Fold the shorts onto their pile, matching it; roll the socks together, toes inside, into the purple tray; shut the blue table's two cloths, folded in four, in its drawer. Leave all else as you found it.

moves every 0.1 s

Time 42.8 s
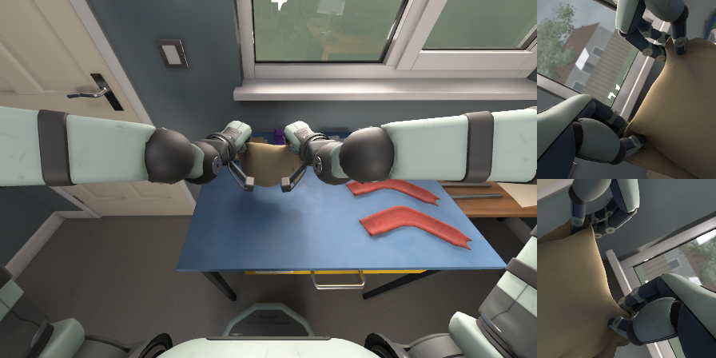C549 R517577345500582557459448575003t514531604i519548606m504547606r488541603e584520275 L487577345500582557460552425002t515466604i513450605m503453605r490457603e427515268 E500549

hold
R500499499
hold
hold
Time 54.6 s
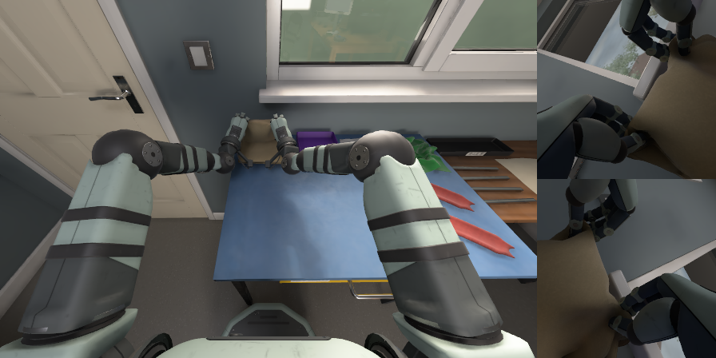C549 R509595400499534594464412532002t514533604i519548606m504547607r489541603e549552304 L480596400500534594464588468002t519466604i520450606m503453605r490458602e446551303 E500549

R501509483492500500500 L500510483492500500500
R500510483491500500500e514495499 L500511484491500500500
R501511484490500500500e516497500 L500511484490500500500m501509495
R501512485490500500500e513498500 L501512485490500500500t498472485
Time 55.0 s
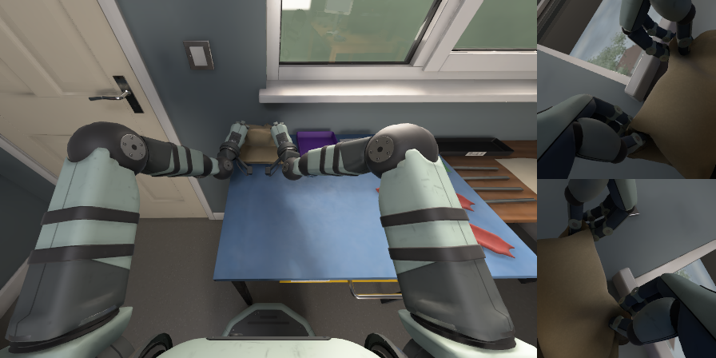C549 R509601394499546589464417543003t514532604i519548606m504547607r489541603e554548303 L480601394500546589464583457002t519466604i520450606m504453605r490458602e443547301 E500549

R500510488492500500500 L500510488491500500500
R500508492494500500500 L500508491494500500500i496520491
R500504495 L500503495497500500500
L501501498
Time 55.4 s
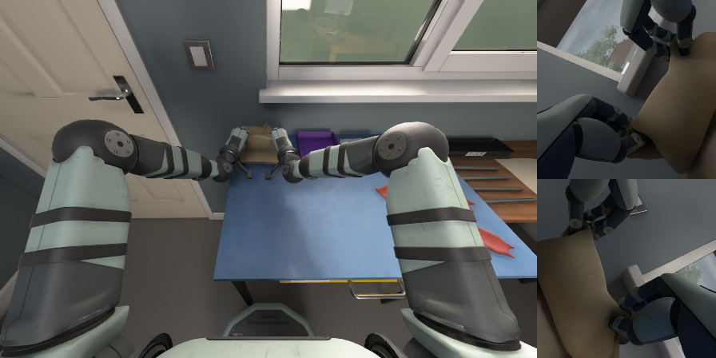C549 R509604391500552585464420549003t514532604i519548606m504547606r489541603e557547302 L480604391500553585464579451002t519466604i519450606m504454605r490458602e440545300 E500549

hold
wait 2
R500501497498500500500 L500501497499500500500
R500503495496500500500 L500504494497500500500
R501506492494500500500 L500507491495500500500
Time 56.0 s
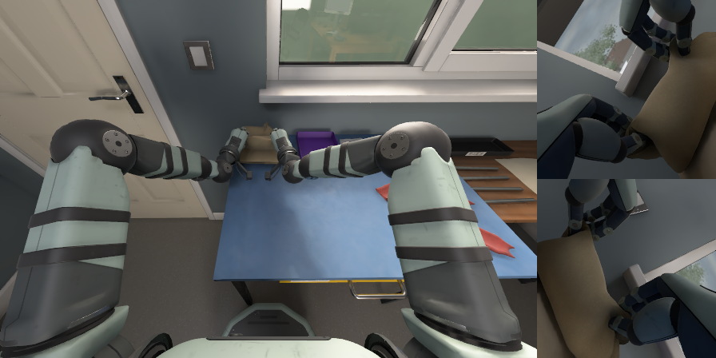C549 R509605390499555584464422551003t514532604i519548606m504547606r489541603e558547302 L480605390500555584464578449002t519466604i519450606m504454605r490458602e439545300 E500549

R501509490493500500500 L500509489494499500500
R500510489493501500500 L500510489493499500500
R500511489493501500500 L500511490492500500500
R500511490492500500500 L499511490492500500500
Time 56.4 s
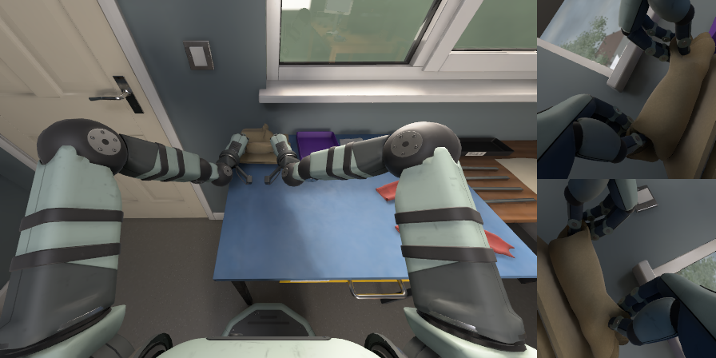C549 R509609386500563578464427559003t514532604i519548606m504547606r489541603e561547302 L480610386500563578464573441002t519466604i519450606m504454605r490458602e436544299 E500549

R501511491492500500500 L500512490492500500500
R500512491492500500500 L501511491492500500500
R501512491492500500500 L500512492492500500500
R500510492493500501500 L500510493493500500500
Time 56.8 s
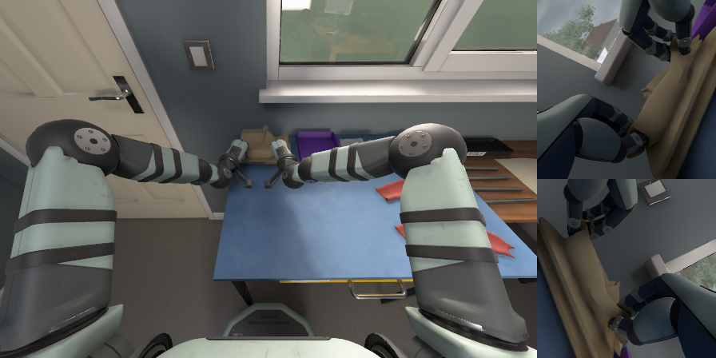C549 R509614383500571570464434566003t514532604i519548606m504547606r489541603e564548302 L479615382500571570464566434001t519466604i519450606m504454604r490458602e434544299 E500549

R500507494494500500500 L500507494495500500500
R500504497 L500503496497500500500
R501502499499500500500 L500502498
Li498521491
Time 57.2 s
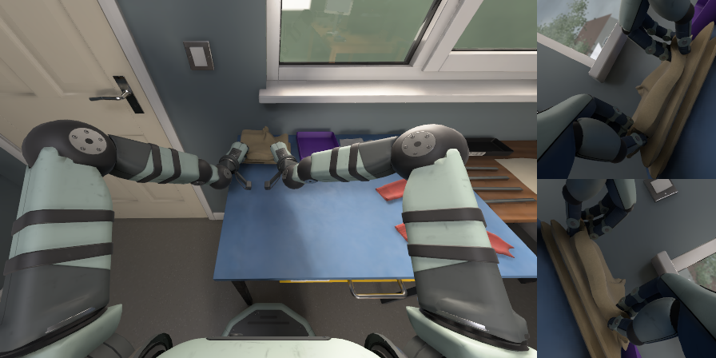C549 R509616381500574567464438569003t514532604i518548606m504546606r489540602e565548303 L479617381500574567465563431001t519466604i518450606m504455604r490458602e433544299 E500549

hold
hold
hold
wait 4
R501501498 L500500499
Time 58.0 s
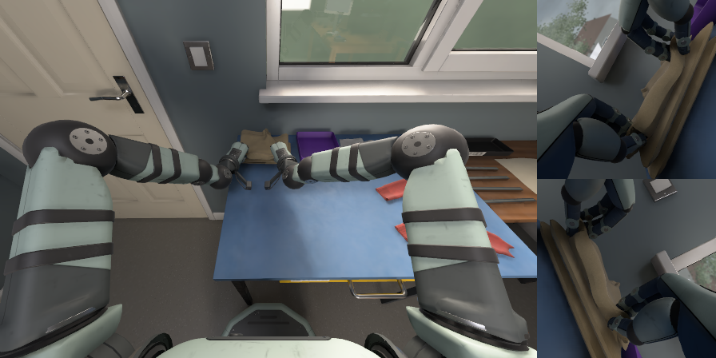C549 R509616381499574567465437569003t514532604i518548606m504546606r489540602e565548303 L479617381500574567465563430001t518466604i517450606m504455604r490458602e433544299 E500549

Rt501521491i498486494m499495497r500504501 L500499499t497481490i500514494m499502498r499495501
R500500498t499501498i499503499m499508499r500512501 L501498498t495502499i501499499m499490501r499488501
R500499498t499484501i500516500m499518500r499524500 Lt494519501i501487500m500486501r500479500
R501498498t499480500i500514499m500516499r500519500 L500498498t495522501i501485500m500482501
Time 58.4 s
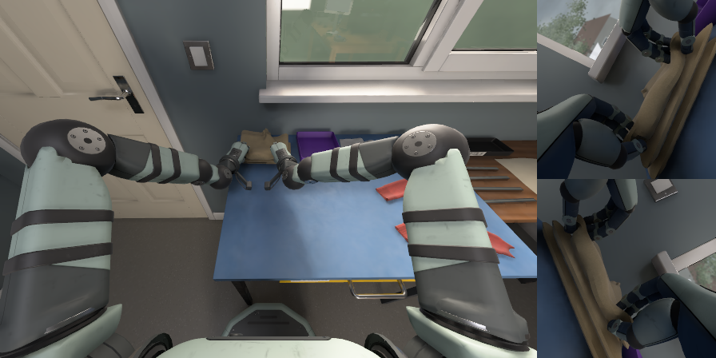C549 R509616381500575567464438570019t513526604i517557606m503558606r489557603e565548302 L480617381500574567464562430019t514474604i518442606m503444605r489443603e433544298 E500549

R501497498t499479500i500516498m500512499r501510499 L500497498t497520500i500486499r501491499
Rt500482500i500507499m500505500r501506499 L500498498t498515499i500494499r500494499
R500498499t500495500i500502500 Lt499512500i500499500m500498500
R500497499t500502500 L500498499t500502500i500501500r500497500
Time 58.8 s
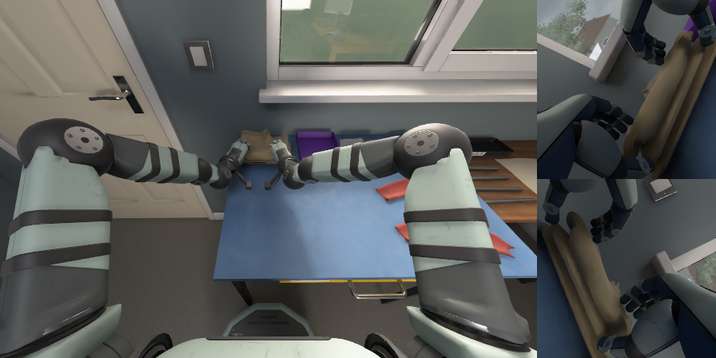C549 R509616380500575567464438570045t513509604i517567605m503566605r489566602e565547302 L480617380500575567464562430045t512491604i518433605m503434605r489435602e433543298 E500549

R500497498 L500497498t501497500
R500497497t500503500 L501496498t501496500i500501500
L501497498
R500497498500500499500 L501497498
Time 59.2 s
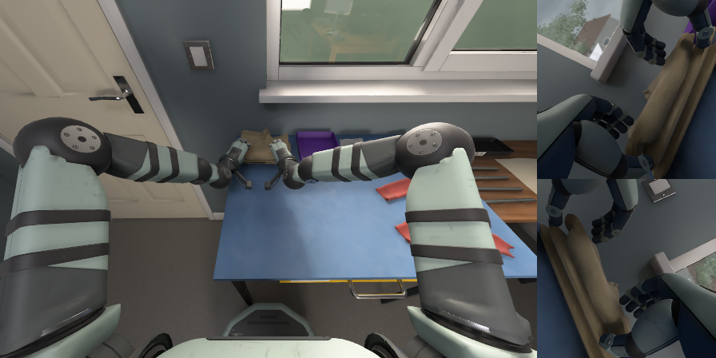C549 R509615380500575567464438570041t513513604i517566605m503566605r489566602e565547302 L480616380499574567464562430041t513488604i518434605m503434605r490434602e433543298 E500549

Le497502500
hold
hold
hold
hold
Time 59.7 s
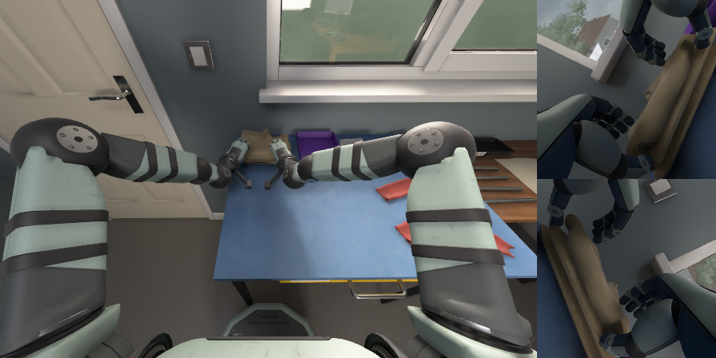C549 R509615380500575566464438570041t513513604i517566605m503566605r489566602e565546302 L480615380500574567464562430041t513488604i518434605m503434605r490434602e432543298 E500549

R501498492 L500498492
R501497485501499501500 L499498484
R502495476 L498496476
R504495471 L497495472500500500500
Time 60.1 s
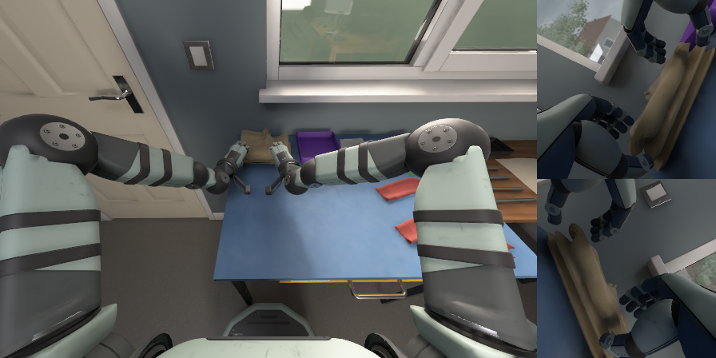C549 R510613373499574567464437569040t513513604i517566605m503566605r489566602e567544300 L479614373500574567464562430041t513488604i518434605m503434605r490434602e430540296 E500549

R506493470498500500500 L496494471498500500500
R508493472496500500500e519495493 L495493472496500500500
R511491474495500500500 L494491473495500500500
R515490474495500500500 L493489474495500500500
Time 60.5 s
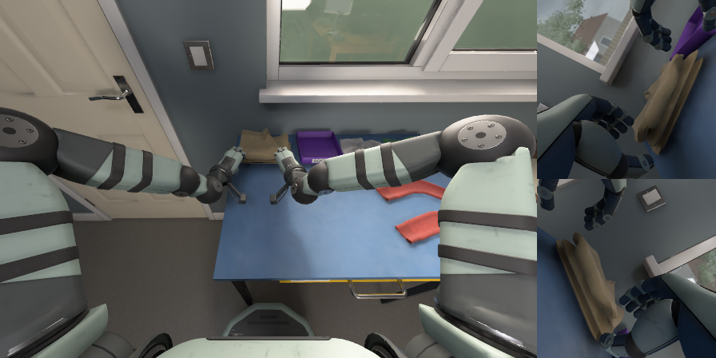C549 R513611363499577564463440571040t513513604i517566605m503566605r489566602e575541297 L477612363500577563464559428041t513488604i518434605m503434605r490434602e425535290 E500549

R519488475495500500500 L492488475495500500500
R521489476495501500500 L491487476495500500500e486489483
R518490481496501500500 L493488481496500500500
R513493487497500500500 L494491487
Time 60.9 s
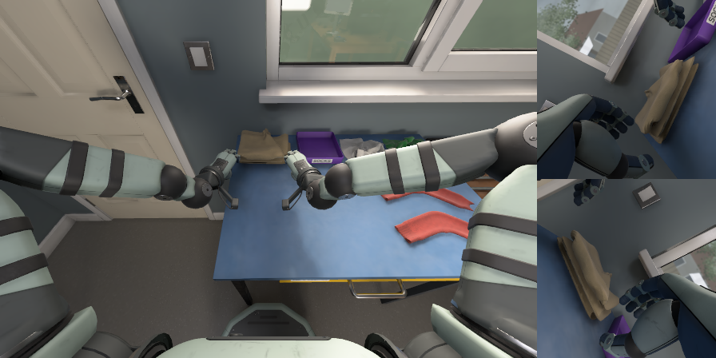C549 R522606353499581558464445576040t513513604i517566605m503566605r489566602e583536291 L474606353500581558464554424041t513488604i518434605m503434605r490434602e419530283 E500549

R508496493 L496496493
L499499497499500500500
L500499499
hold
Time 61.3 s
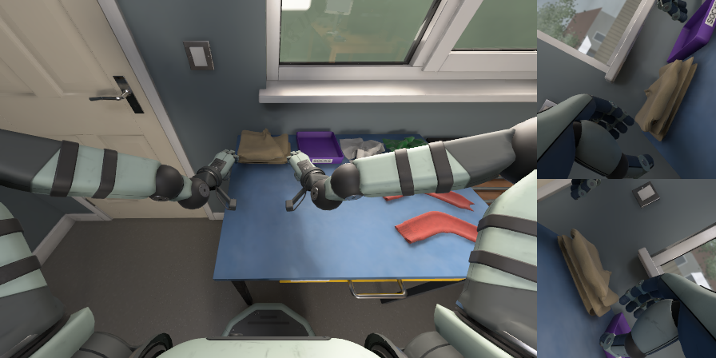C549 R523606352499582558464446576040t513513604i517566605m503566605r489566602e586535289 L473606352500582557464553424041t513488604i518434605m503434605r490434602e418529281 E500549

hold
hold
R500499499 B500498500
B498491500
B496482500
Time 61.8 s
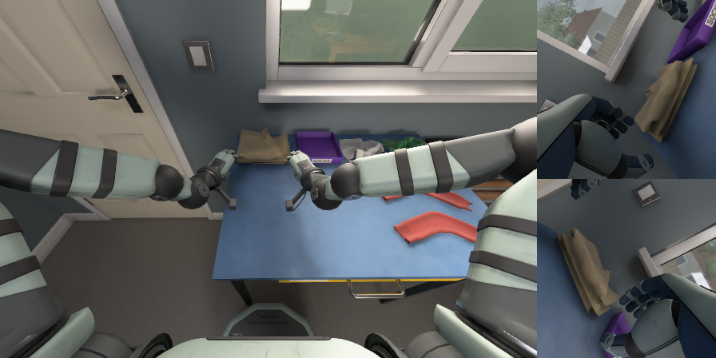C549 R524606352500582557463446576040t513513604i517566605m503566605r489566602e586535289 L473606352500582557464554423041t513488604i518434605m503434605r490434602e419529281 E500549

B494472500
B492462500
B490454500
B488447500
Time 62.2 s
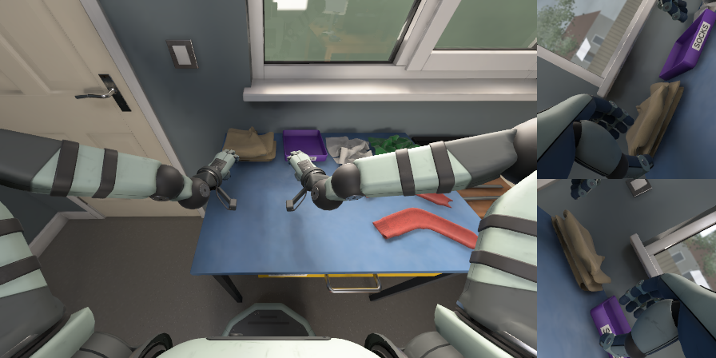C549 R523606352499582558464446576040t513513604i517566605m503566605r489566602e584535289 L473606352500582557464554424041t513488604i518434605m503434605r490434602e416528282 E500549

B487441500
B486436500
B486432500
B485430500
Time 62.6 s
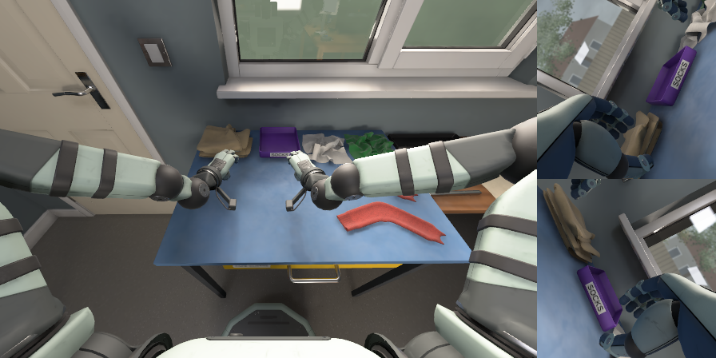C549 R523606352499582558464446576040t513513604i517566605m503566605r489566602e582535290 L473606352500582557464554424041t513488604i518434605m503434605r490434602e415529282 E500549

B485430500
B485431500
B486433500
B486436500
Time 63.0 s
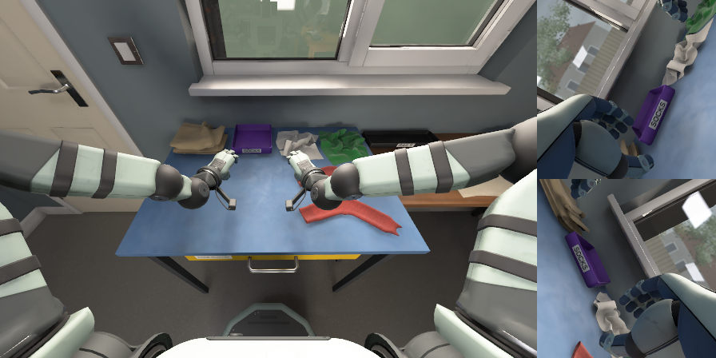C549 R523606352499582558464446576040t513513604i517566605m503566605r489566602e582535290 L473606352500582557464553424041t513488604i518434605m503434605r490434602e415529282 E500549

B487442500
B489448500
B491456500
B492464500
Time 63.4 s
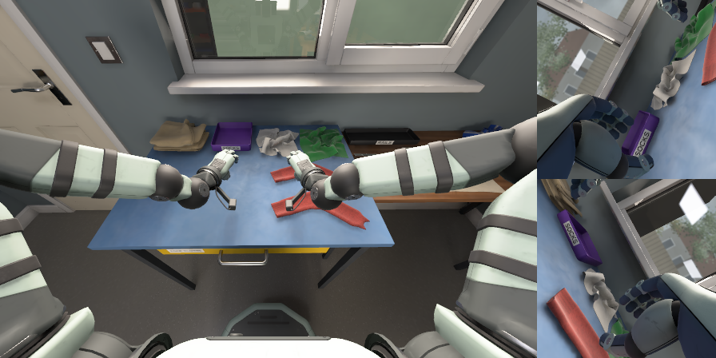C549 R523606352499582558464446576040t513513604i517566605m503566605r489566602e583535290 L473606352500582557464553424041t513488604i518434605m503434605r490434602e416529282 E500549

B494474500
B496483500
L498500499
hold
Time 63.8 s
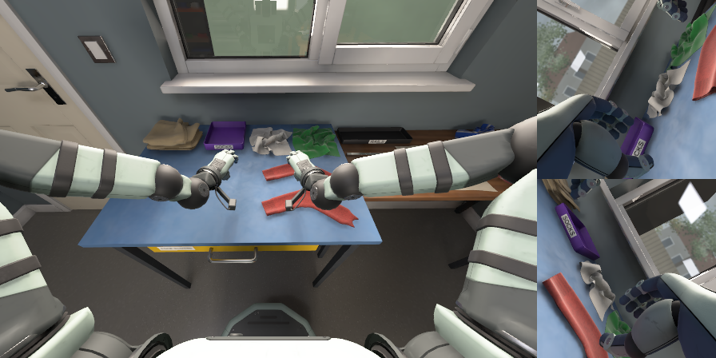C549 R523606352499582558464446576040t513513604i517566605m503566605r489566602e585535290 L472606352500582557464553423041t513488604i518434605m503434605r490434602e417529281 E500549

hold
hold
hold
hold
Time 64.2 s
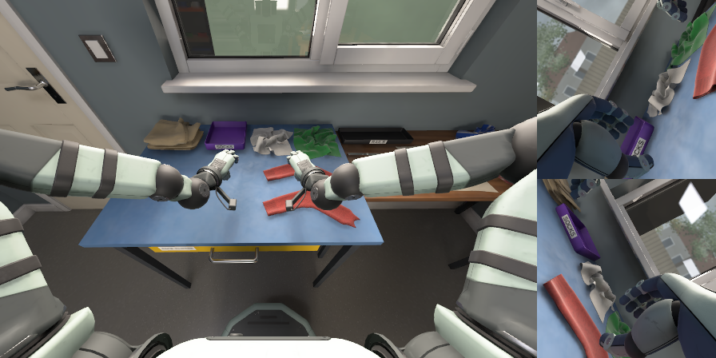C549 R523606352499582558464446576040t513513604i517566605m503566605r489566602e586535289 L473606352500582557464553424041t513488604i518434605m503434605r490434602e418529281 E500549

R505500499498498500500t500503500i500497500m500496500r500496500 L504499501498502500500t500497500i500504500m500504500r500503500
R509500500496496500500t500505500i500495500m500495500r500495500 L508500503496506501500t500495500i500505500m500505500r500505500
R515499501494494499500t500502500i500498500m500498500 L514499505494509501500
R518499502493492499500t500508499i500496499m500498499 L517499506493512502500m500501500
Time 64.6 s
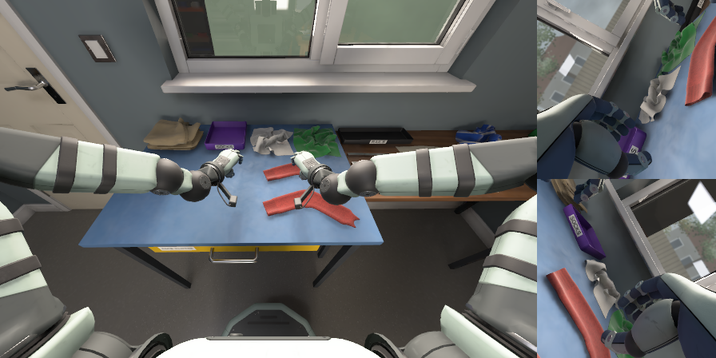C549 R527606353497585552458452577033t513516604i517562605m503562605r490562602e593537286 L477606354504586552457548424032t513483604i518439605m503439605r490438602e418529281 E500549

R519500502492491500500t500500501i500499500m500499500 L519499507492513502500t501488498i500507499m500503499
R519502502491491500500t500501500 L519500507492513502500t500499500i500501500m500501500
R519502502491491499500t501511498i500493499m500496499 L519501506492513501500t500495499i500503499m500503499
R518502502491491499500t500501500i500499500m500499500 L518502506492513501500t499504501i500497500m500499500
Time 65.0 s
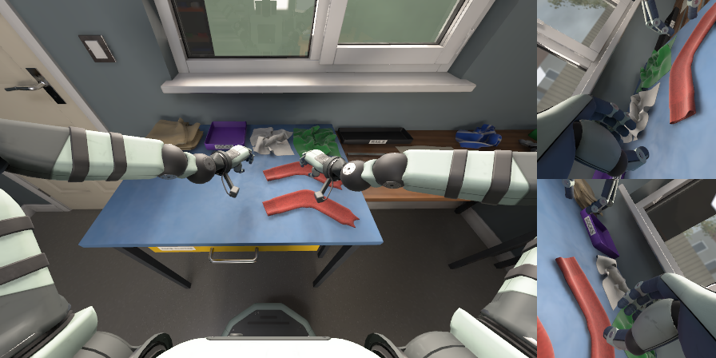C549 R534607354492591542449460576027t513520604i517559605m503560605r490561602e603540279 L484607356509591541443539428025t513479604i518442605m503440605r490439602e420529283 E500549

R517502502492491500500t500498500i500501500 L518503506492513502500
R518503502492491500500t499494501 L518503507492513502500i500497501
R518504502491491499500 L519503506492513501500
R517504502491491499500 L519503506492513501500t500501500
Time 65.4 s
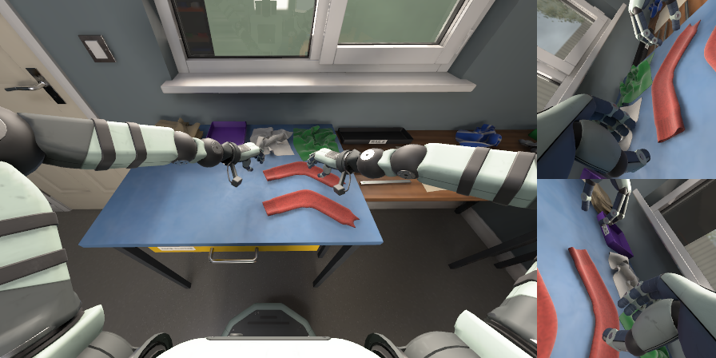C549 R542609354488595527437471573029t513518604i517560605m503560605r489561602e608542276 L493609359514596526428528437029t512481604i518439606m503439605r490439602e424532288 E500549

R516504502491491499500 L518505506492513502500
R515505502492491499500 L518505506492513502500
R515506502492492498500 L518505506492513502500
R514507502492492498500 L518506506493512503500
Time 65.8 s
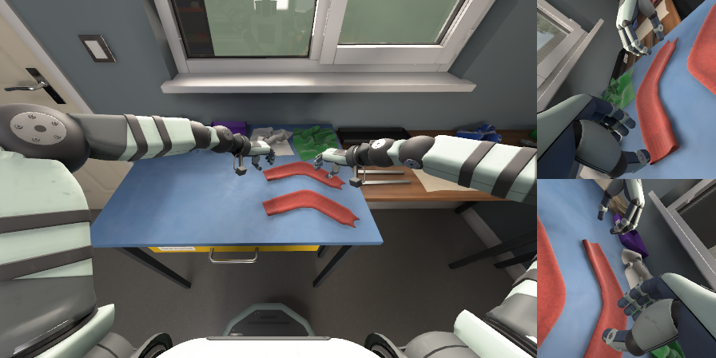C549 R549612355488598514428481567029t512518604i517560605m503560605r490561602e608543276 L501612361515598511416518449030t512482604i518439606m503439605r490439602e432536294 E500549

R513509502493493496500 L518509505494512505500
R513512502494493494500 L519512504496513507500
R512516502494494493500 L519516504497513508500
R511518502494494493500 L518519504497512508500
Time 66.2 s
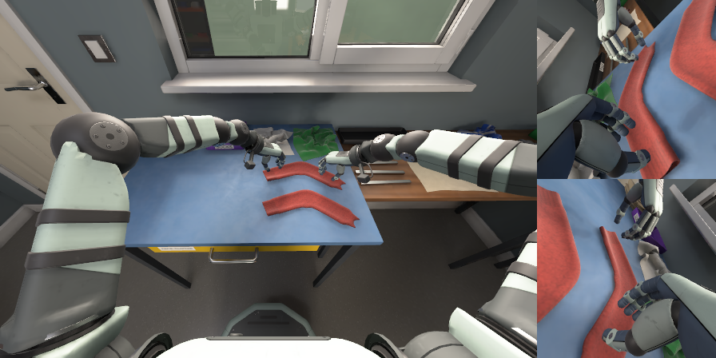C549 R555618356495600504421493561029t512518604i517560605m503560605r490561602e605543280 L509618363506600503407507464030t512482604i518439606m503439605r490439602e443542299 E500549

R509515502496495494500 L515517503497509507500
R506512501497496496500 L511512501498507505500
L505505500
R500501498
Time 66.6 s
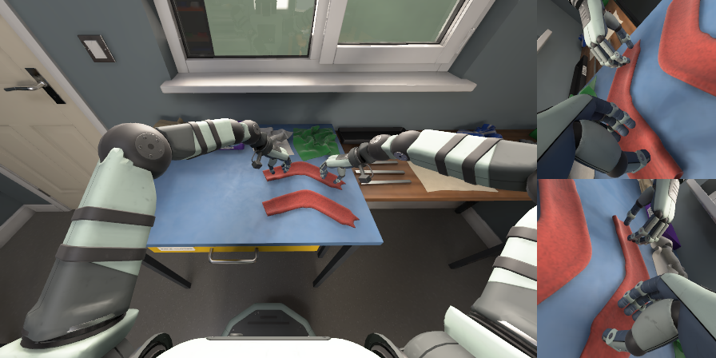C549 R557622357499600500418499557029t512518604i517560605m503560605r490561602e601544283 L513622364500600500404500472030t512482604i518439606m503439605r490439602e452548302 E500549

R499499498500500499500
L499499498500500500500
hold
hold
hold
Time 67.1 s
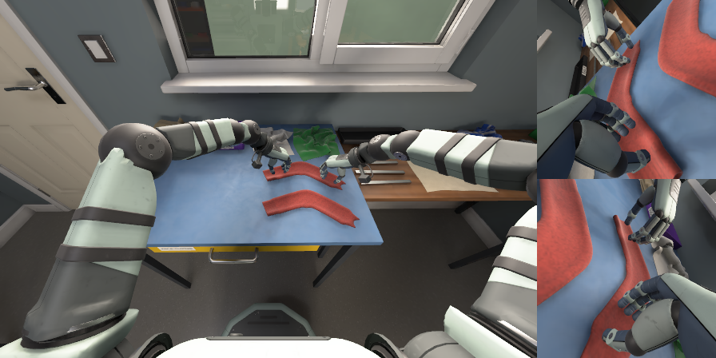C549 R557622357500600500418500557029t512518604i517560605m503560605r490561602e601544284 L513622364500600500404500472030t512482604i518439606m503439605r490439602e452548302 E500549

L498499499
R498499499
L498499499
hold
hold
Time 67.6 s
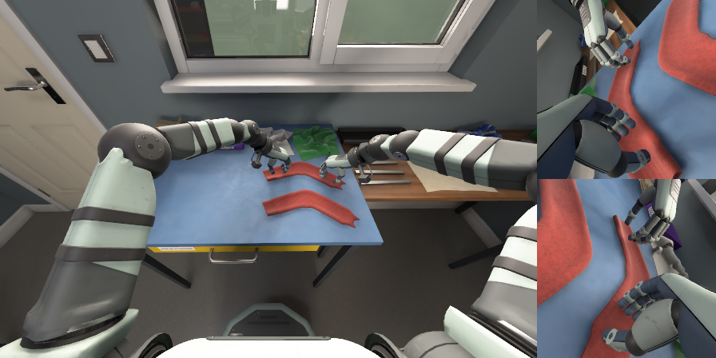C549 R557622357500600500418500557029t512518604i517560605m503560605r490561602e601544284 L513622364500600500404500472030t512482604i518439606m503439605r490439602e452548302 E500549

hold
R499500499
R499501499 L499501498
R499502499
L499502499
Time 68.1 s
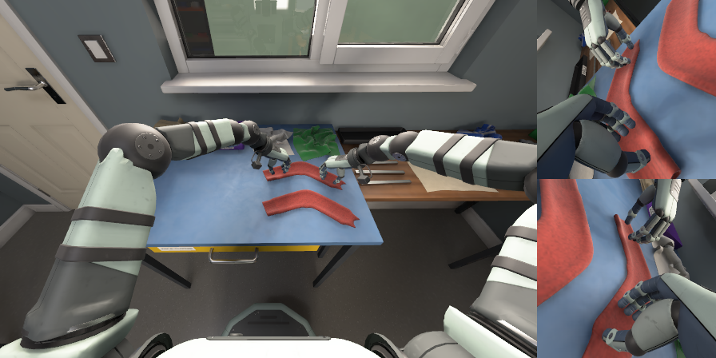C549 R557623357500600500418500557029t512518604i517560605m503560605r490561602e601544284 L513622364500600500404500472030t512482604i518439606m503439605r490439602e452548302 E500549

R499501499 L499502499
R499502499 L499502499
R499502499 L499501499
R499501499 L499501499
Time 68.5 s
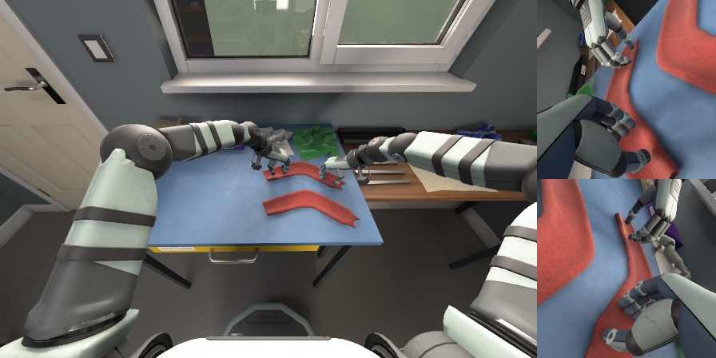C549 R557624357500600500418500557029t512518604i517560605m503560605r490561602e601545284 L512623364500600500404500472030t512482604i518439606m503439605r490439602e452548303 E500549

R499501499 L499502499
R499502499
R500502499 L499501499
R500502499 L499501499
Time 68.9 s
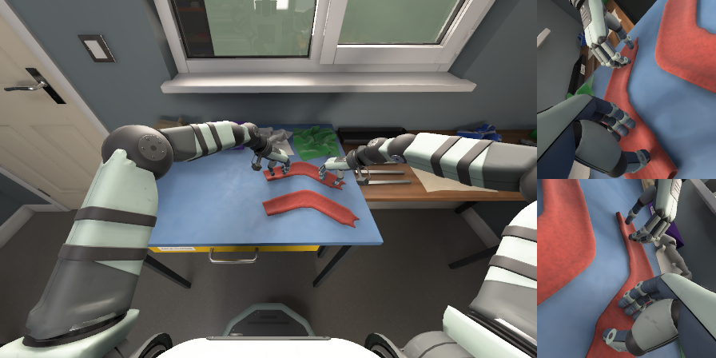C549 R557625357500600500418500557029t512518604i517560605m503560605r489561602e601545285 L512624364500600500404500472030t512482604i518439606m503439605r490439602e452549303 E500549

hold
Rm500501500
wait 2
Ri501501501m500501501
L499500499
R499502499 L499501499
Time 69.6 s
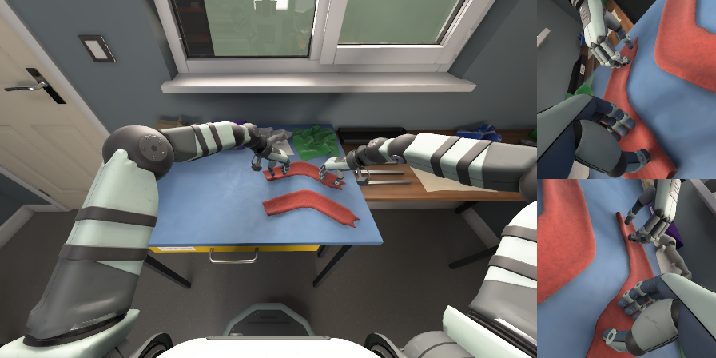C549 R557625357500600500418500557030t512518604i518560606m503560605r490561602e601545285 L512625364500600500404500472030t512482604i518439606m503439605r490439602e452549303 E500549

L499502499
Ri500501500 L499502499
L499503499
Rm500502501 L499503499
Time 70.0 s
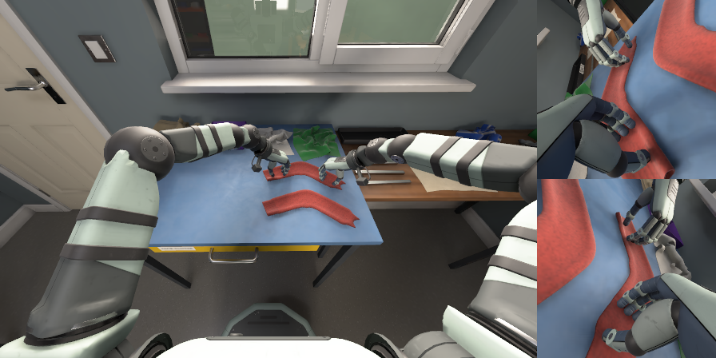C549 R557625357499600500418499557029t512518604i518560605m503560605r490561602e601545285 L512626364500600500404500472030t512482604i518439606m503439605r490439602e452550303 E500549

Ri500502500 L499503499
R500503498t501500500 L499502499
L499503499
hold
Lm500500501
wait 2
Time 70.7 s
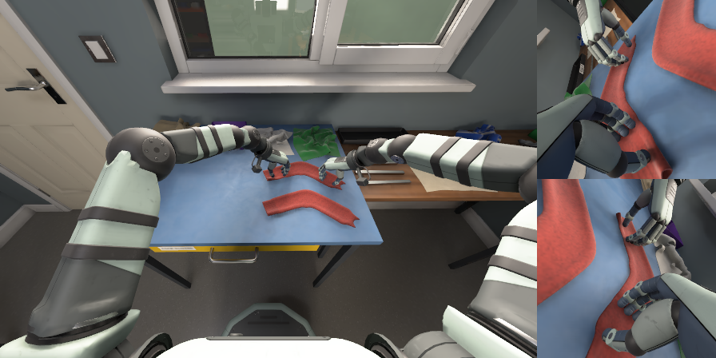C549 R557625357499600501418499557030t513518604i518561605m503560605r490561602e601546285 L513626365500600500404500472030t512482604i518440605m503440605r490439602e452550304 E500549

R499502499t500503500i500497500m500497500r500496500 Lt500497500i500504500m500503500r500503500
R498503500t500505500i500495500m500495500r500495500 L500502499t500496500i500506500m500505500r500505500
R497503500m500495500r500495500 L501503499m500505500r500505500
R498502500t500504500i500495500m500495500r500495500 L502503499t500496500i500506500m500505500r500505500
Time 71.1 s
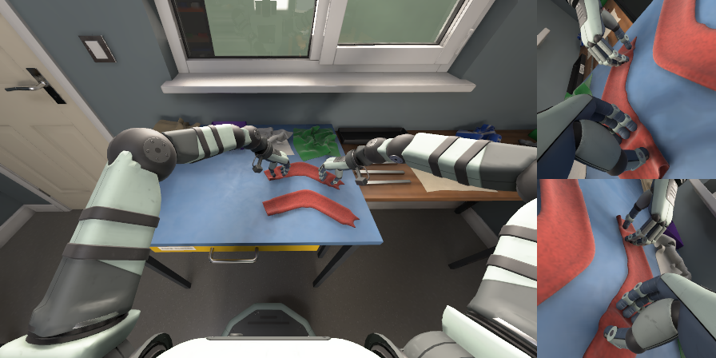C549 R556625358500600500418499557021t513522604i518556605m503556605r490556602e601546285 L513626365500600500404501472022t512479604i518445606m503445605r490444602e453550304 E500549

R498502500t500504500i500495500m500495500r500495500 Li500506500m500505500r500505500
R498503500t500504500i500495500m500495500r500495500 L501503499t500496500i500506500m500505500r500505500
R498503500t500504500i500495500m500495500r500495500 L501503500t500496500i500506500m500505500r500505500
R498503500t500504500i500495500m500496500r500495500 L501502500t500496500i500506500m500505500r500505500
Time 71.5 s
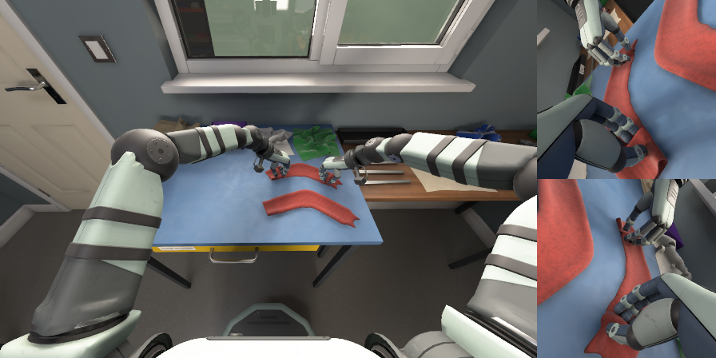C549 R556625358500600500418499557011t513526605i518550605m503550605r489550602e600546286 L514626365500600500404501472011t512475604i518452606m503451605r490450602e453551304 E500549

R498502500t500505500i500495500m500496500r500494500 L501503499t500496500i500507500m500505500r500505500
R497503500t500505500i500495500m500496500r500494500 L501503499t500496500i500507499m500505500r500505500
R497503500t500505500i500495500m500496500r500494500 L501503499t500496500i500507498m500505500r500505500
R498503500t500505500i500495500m500496500r500494500 L501502499t500495500i500506498m500505500r500505500
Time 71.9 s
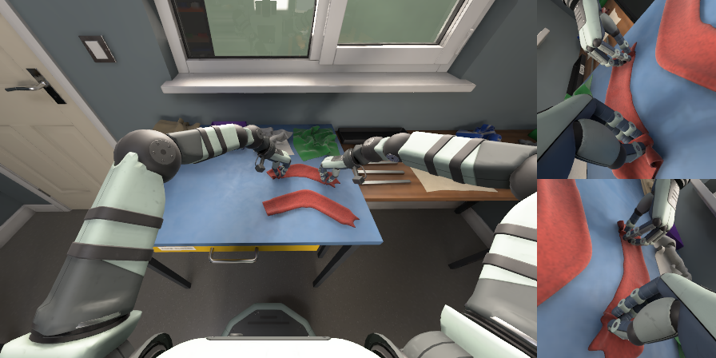C549 R555625359500600500418500557002t513530605i518544606m503545605r489543603e599546287 L515626365500600500404500472002t512472605i518459605m503456605r489456602e454551304 E500549

R498503500t500506500i500495499m500495500r500494500 L501503499t500494500m500505500r500505500
Rt500503499i500494498m500495500 Lt501495500m500505500r500505500
R499503499m500495500 L499503499t501489497i499504499m500503499
R500503499t500509498i499497499m500499499 L499503499t502481493i498509496m501505497
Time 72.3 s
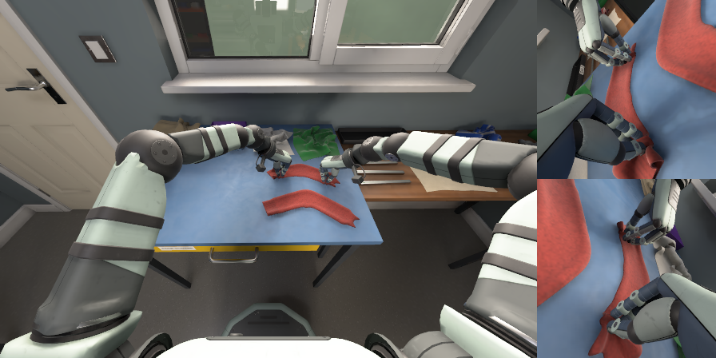C549 R554625359500600500418500557000t513528606i518542605m503541606r489538603e599546287 L516626365500600500404500472000t512471605i518459605m503459606r489461603e455551304 E500549

Rt501517495i499494498m500498498 Lt503475490i498513494m501507496
Rt502525491i498490496m501496497
Rt503525490i498487495m501494497
Rt503525490
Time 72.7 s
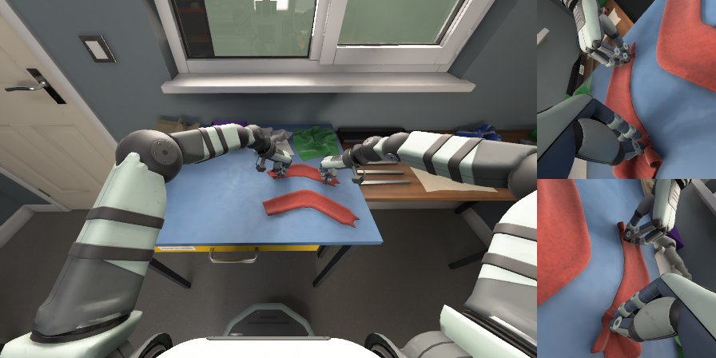C549 R554625359500600500418500557000t511531605i514543605m504542605r489538603e599546287 L516626365500600500404500472000t511471605i517460605m503460606r489462602e455551304 E500549

hold
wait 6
R500497498 L499496499
R500490497 L499490497
R499482495 L499482494
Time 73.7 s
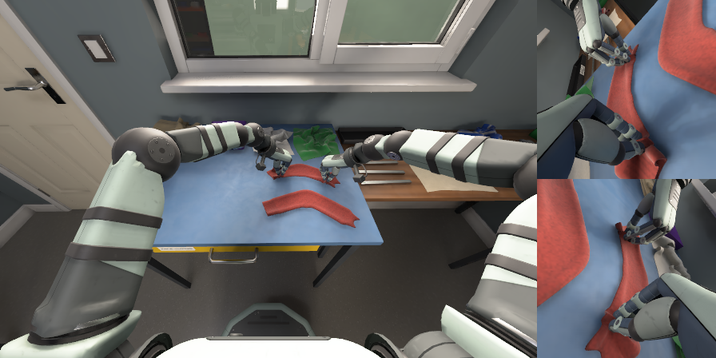C549 R554623358500600500418500557000t511531605i514543606m504543606r489538603e599544285 L515624364500600500404500472000t511470605i517459605m503460606r489462602e454550303 E500549

R499477491 L499477491
R499478487 L499478487
R499483484 L499484484
R499488481 L499488480
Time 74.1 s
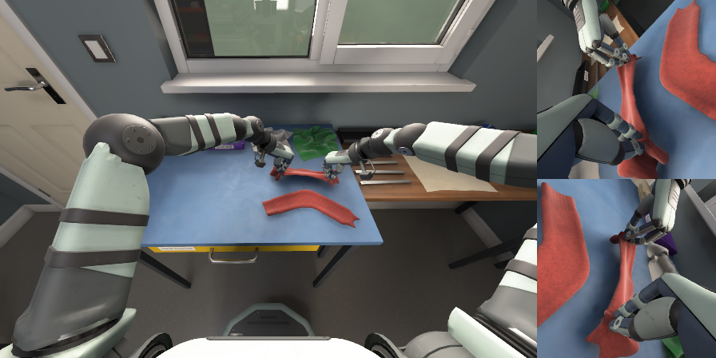C549 R554615353500600500418500557000t511531605i514543606m504543606r489538603e601540281 L515616359500600500404500472000t511470605i517459605m503460606r489462602e452543300 E500549

R499490477 L499490477
R499492473 L499492473
R499493471 L499494471
R499497471 L499497471
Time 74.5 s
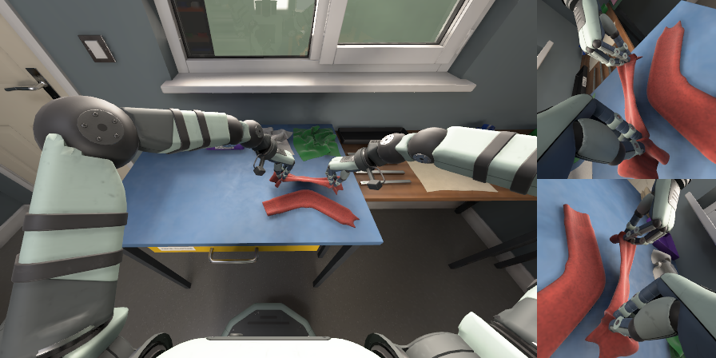C549 R554612342500600500418500557000t511531605i514543606m504543606r489538603e606537273 L515613349500600500404500472000t511470605i517459605m503460606r489462602e449534295 E500549

R499500473 L500500472
R499502473e513504485 L500502473
R499503473 L500504473
R500505474 L499506474
